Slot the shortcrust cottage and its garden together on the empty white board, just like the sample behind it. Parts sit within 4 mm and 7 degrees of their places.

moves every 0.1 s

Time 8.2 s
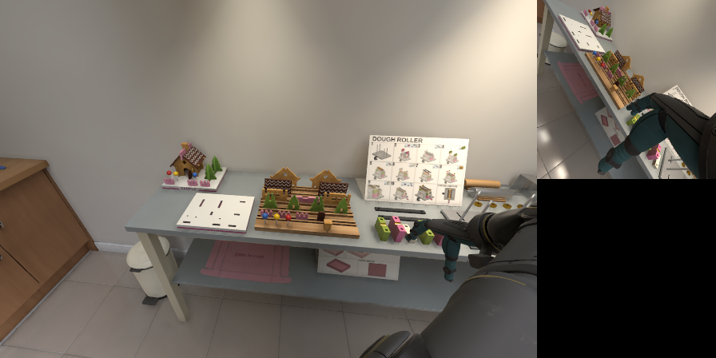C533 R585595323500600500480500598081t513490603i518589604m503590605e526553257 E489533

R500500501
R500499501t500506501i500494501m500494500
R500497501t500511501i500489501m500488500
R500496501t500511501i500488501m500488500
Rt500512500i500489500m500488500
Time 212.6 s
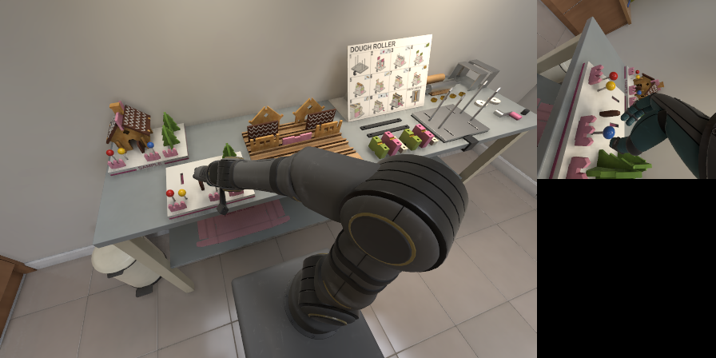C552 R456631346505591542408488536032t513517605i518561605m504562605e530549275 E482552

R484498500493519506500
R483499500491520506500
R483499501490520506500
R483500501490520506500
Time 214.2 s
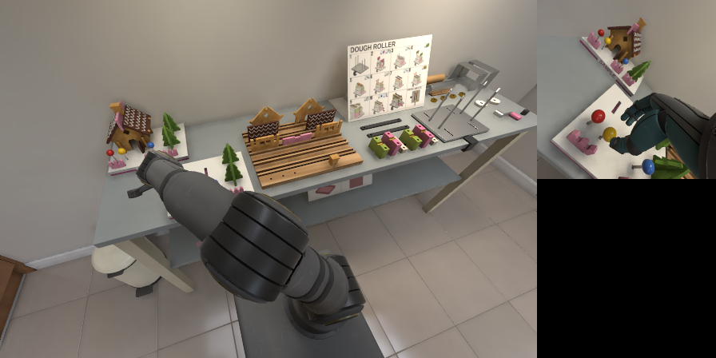C552 R432634344500600500470500595032t513517605i518561605m504562605e496557270 E482552

hold
hold
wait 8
R501498501
hold
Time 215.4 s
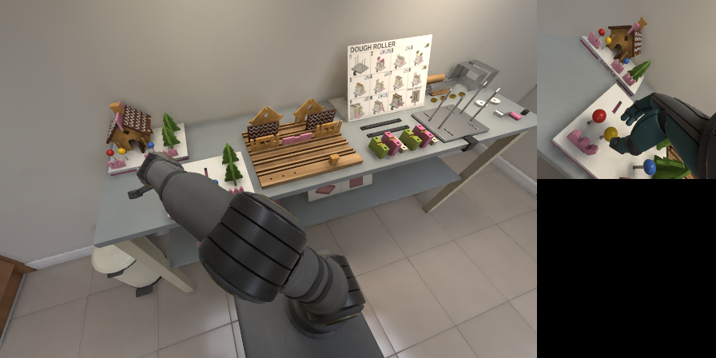C552 R432634344500600500470500595032t513517605i518561605m504562605e495557270 E482552

hold
hold
R500501499502500501500
R500502497504500501500
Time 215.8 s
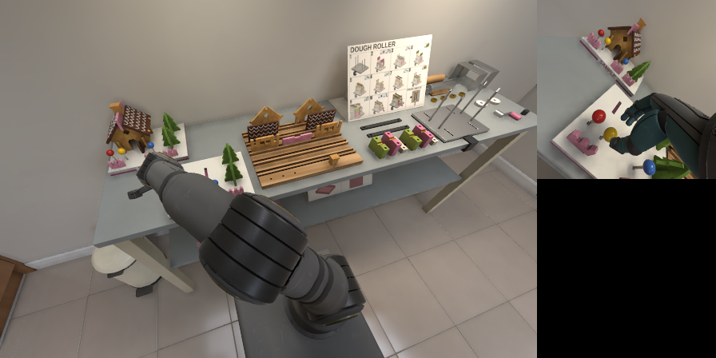C552 R432634344500600501470499595032t513517605i518561605m504562605e495557270 E482552

R500506496507500500500
R500510496509500500500
R500514497
R500514499
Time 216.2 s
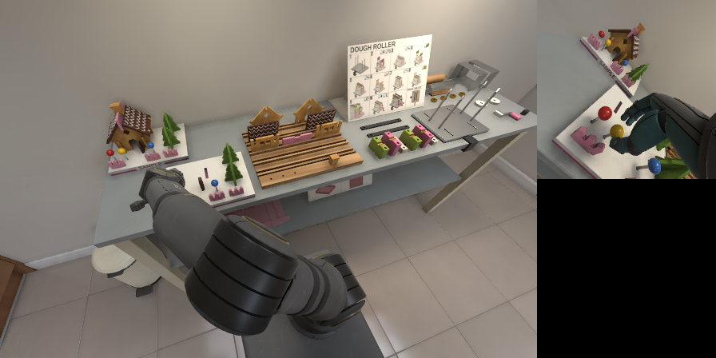C552 R432638343500599510470490595032t513517605i518561605m504562605e493559264 E482552

R500510500
R501505501
hold
Rt500504500i500497500m500498500
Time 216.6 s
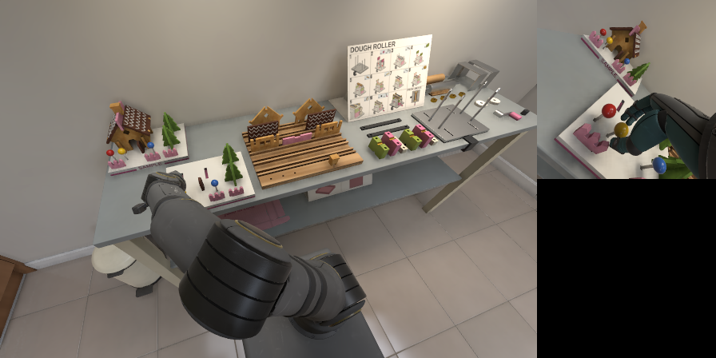C552 R431640343500599510470490595032t513517605i518561605m504562605e491560264 E482552

Rt500506500i500495500m500496500
Rm500496500
Rt500505500i500495500m500496500
Rt500504500i500495500m500496500
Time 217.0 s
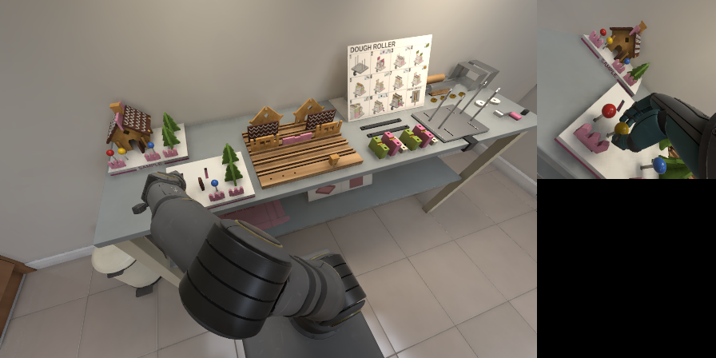C552 R431640343500599510470490595021t513523605i518556605m504557605e491560264 E482552

Rt500504500i500495500m500496500
Rt500499500i500501500m500496500
Rt500501499i500499499m499500500
Rt501508498i500495499m500499500
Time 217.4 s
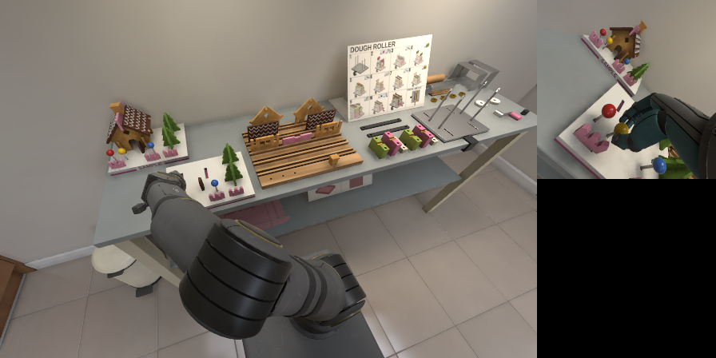C552 R431640343500599510470490595019t513523605i518555605m503555605e491560264 E482552

Rt501513497i500492498m500498499
Rt501512497i500492498m500497499
R501500502499500500500
R501500503497500500500i499492497m500496498
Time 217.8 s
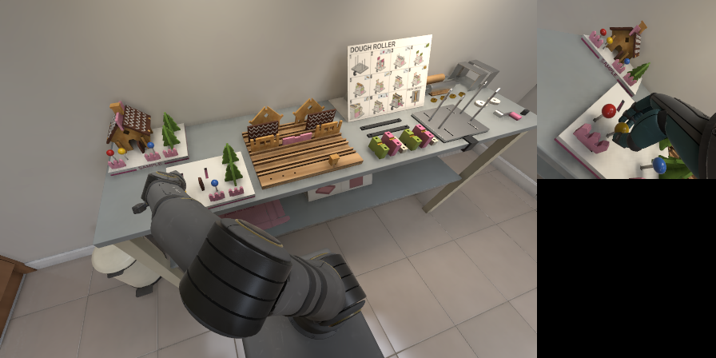C552 R431640343500600510470491595016t513526604i518554605m503555605e491560264 E482552

R501500504495500500500t501511497
R501500504494500500500i499492498
R501500504494500500500
R501500504494500500500t501512497i500491498
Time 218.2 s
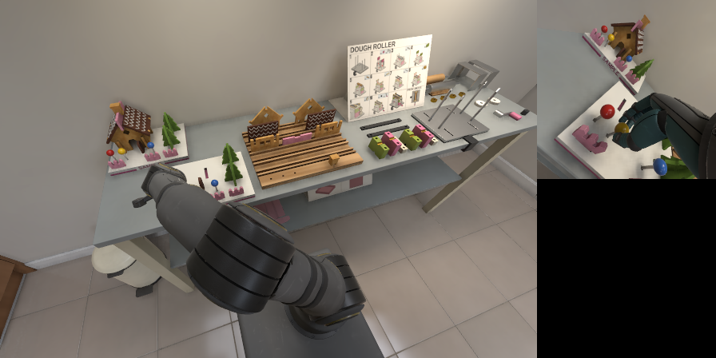C552 R431640344500600503469497595016t513525604i518554605m503555605e492559268 E482552

Rt501513496
R501500502t501514496i499490497
Rm500496499
hold
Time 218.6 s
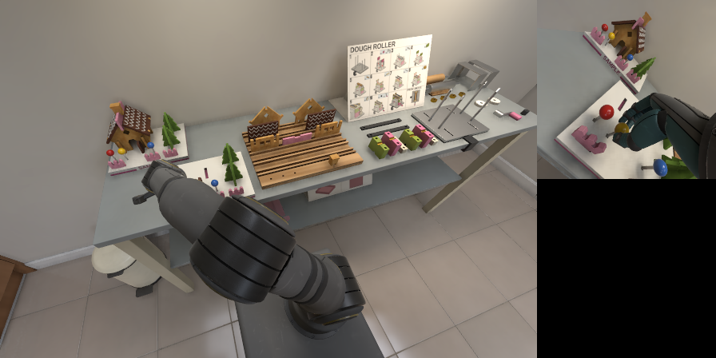C552 R432640344500600500470500595016t512526604i518553605m503555605e493559270 E482552

Rt502515495
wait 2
Rt501507498i500495498m500498499
Rt500499500i500499500m500499500
Rt500499500i500501500m500501500
Rt500499500i500502500m500502500
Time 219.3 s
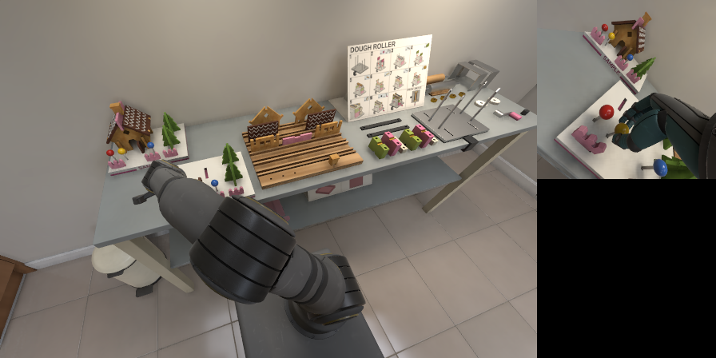C552 R432640344500600500470500595019t512524605i518555606m503555605e493559270 E482552

Rt500499500i500502500m500503500
Rt500497500i500503500m500503500
Rt500493500i500507500m500506500
Ri500506500m500504500
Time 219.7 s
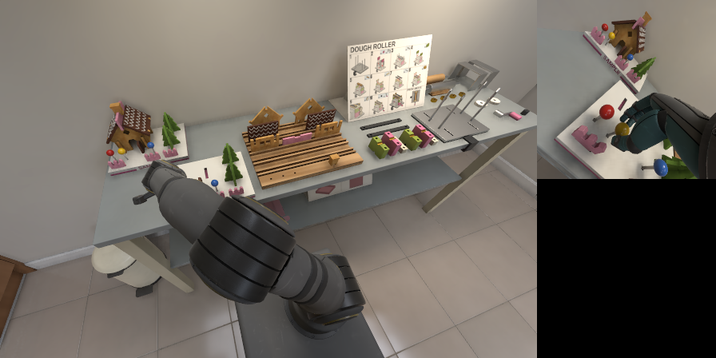C552 R432640344500600500470500595028t512519605i518560606m503560605e492559270 E482552

Ri500503500
hold
R501496501t501500500
R501491501m501500500
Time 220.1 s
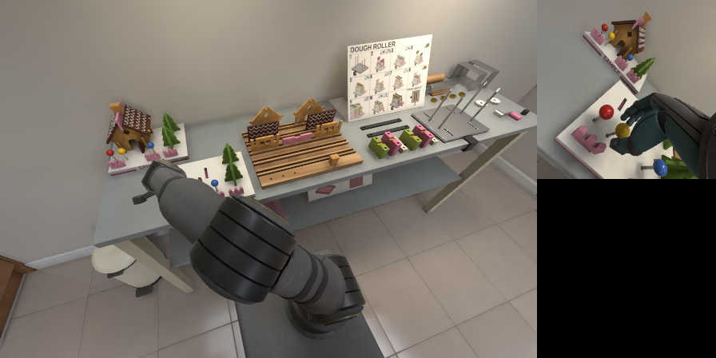C552 R432639344500600500470500595032t512517604i518562606m503562605e493559270 E482552

R501486501
R501484501
R501486501
hold
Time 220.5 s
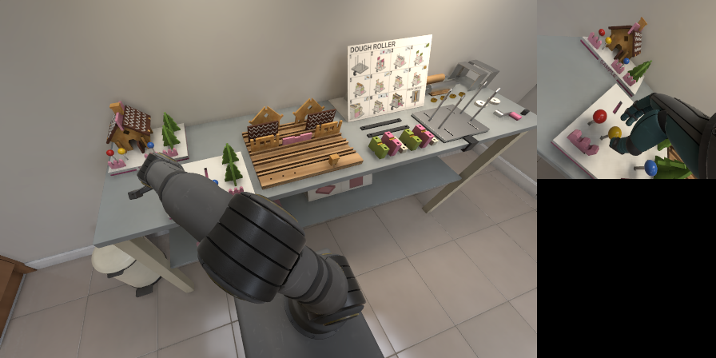C552 R432634344500600500470500595032t513517604i518562606m504562605e495558270 E482552

hold
hold
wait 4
R501494500
R501486500
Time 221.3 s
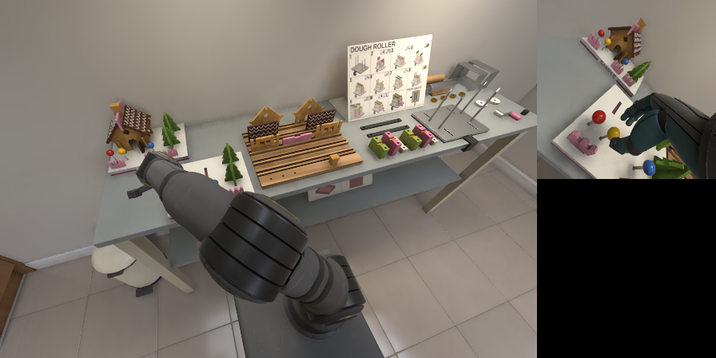C552 R432633344500600500470500595032t513517604i518562606m504562605e495557270 E482552

R501472500
R501461501
R500454501
R501454501
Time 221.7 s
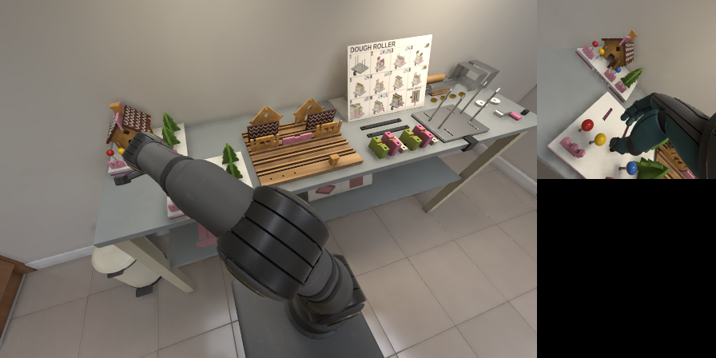C552 R431619344500600500470500595032t513517605i518562606m504562605e500555270 E482552

R501463501
R501474501
R500487501
hold
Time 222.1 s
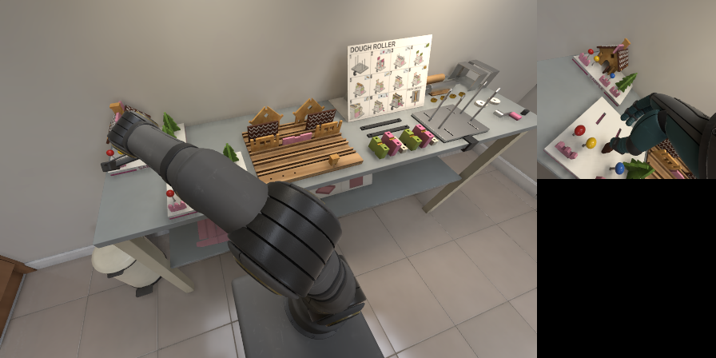C552 R431611344500600500470500595032t513517604i518562606m504562605e503554270 E482552

R501499501
hold
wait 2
B501500500
B509500500
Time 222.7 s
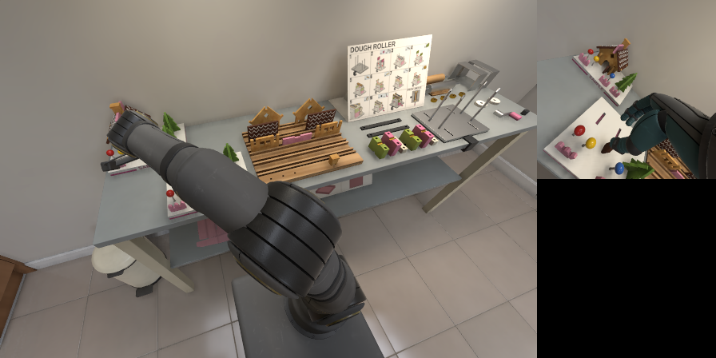C552 R432611344500600500470500595032t513517604i518562606m504562605e503554271 E482552

B524500500
B540499499
B550499499
B553499499
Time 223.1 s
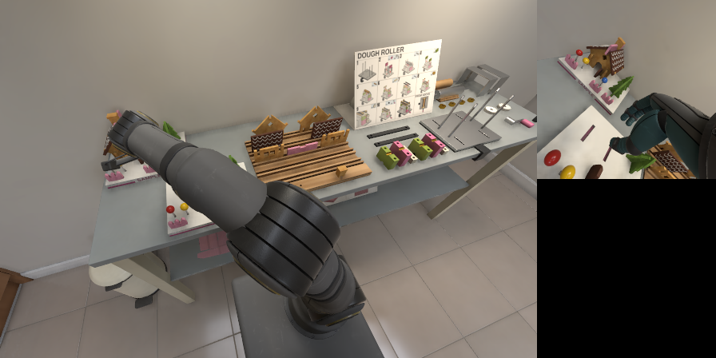C552 R432609349500600500470500595032t513517604i518562606m504562605e503552272 E482552

B547500499
B535500499
B518500500
hold
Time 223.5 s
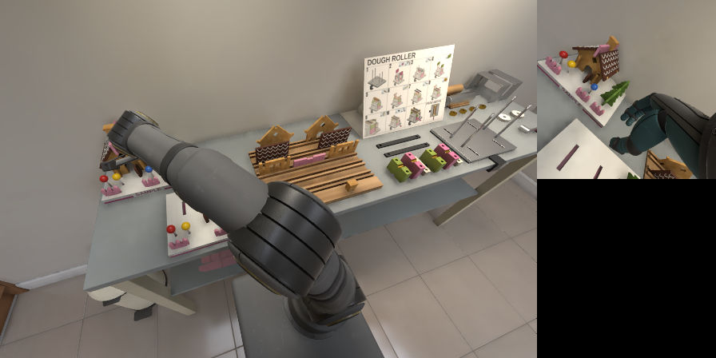C552 R433608344500600500470500595032t513517604i518562606m504562605e505550270 E482552

hold
hold
hold
hold
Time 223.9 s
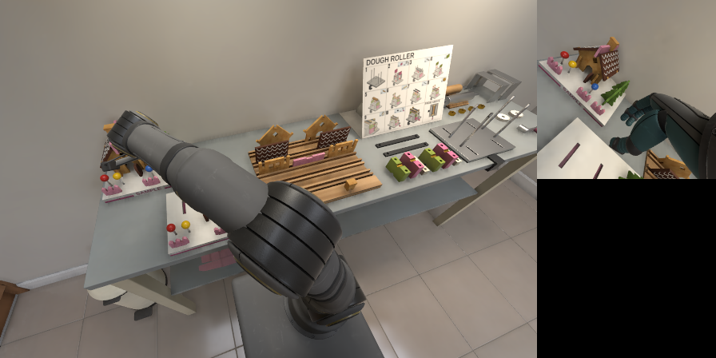C552 R431603346500600500469500595032t513517605i518562606m504562605e502546272 E482552

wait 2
R502499501
R505495502
R510490504
R517483506500499500500
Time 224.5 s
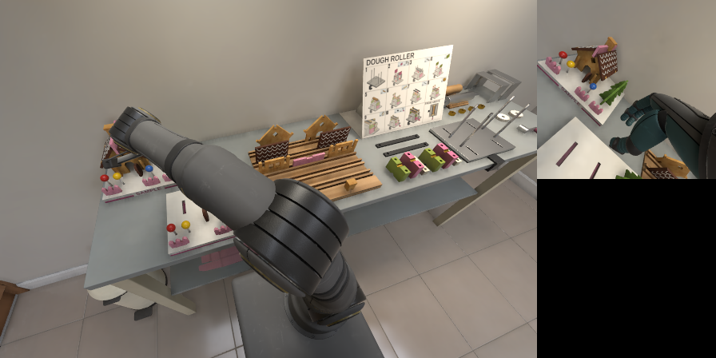C552 R433601346500600500469500595032t513517604i518562606m504562605e503545273 E482552

R525478509501499500500
R533474511
R541473514
R547473517500499500500e550494520
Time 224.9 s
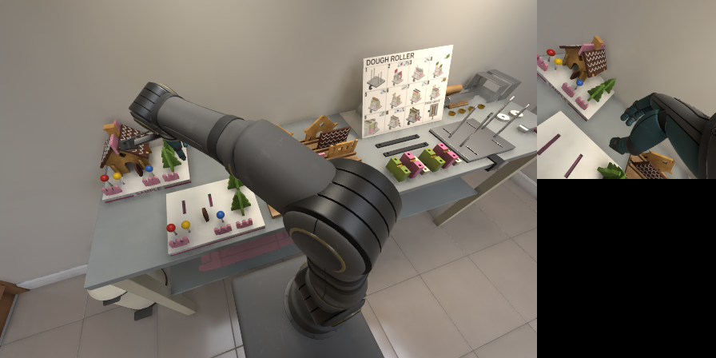C552 R445591350500600501468499595032t513517605i518562606m504562605e515542276 E482552

R553475520500499499500e554498522
R558479523501499499500e557504523
R560485524e559510525
R561493526e559516526
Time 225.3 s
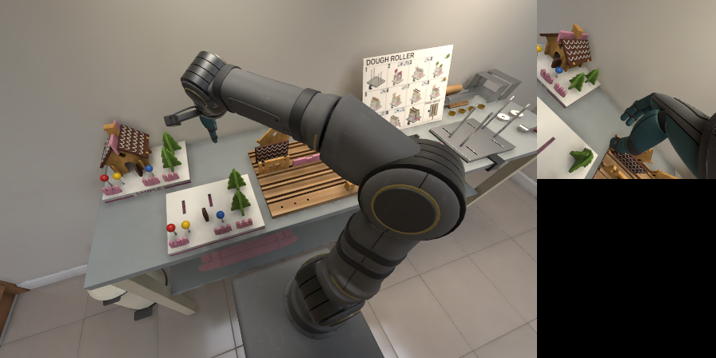C552 R465584358500600502467498594032t513517605i518562606m504562605e536543285 E482552

R561499526e557522527
R558507526e554528527
R554513525499501499500e549533527
R548518523e543536525
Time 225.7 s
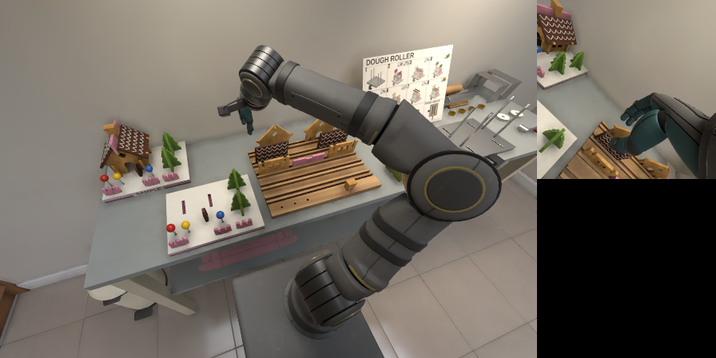C552 R486587368500600501468499595032t513517605i518562606m504562605e556553295 E482552

R542521521499501500500e538538523
R536522518e532538520
R529522516499501500500e526536517
R523521513e519531514
